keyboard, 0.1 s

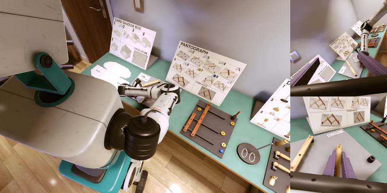R 44 790 555, 77 57 27, 33 0 -94, 17. L -392 442 569, 96 19 19, 12 32 -94, 128. Base. Camera 835, -4 82 56, 100 4 0

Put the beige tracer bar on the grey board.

R> r1 z11
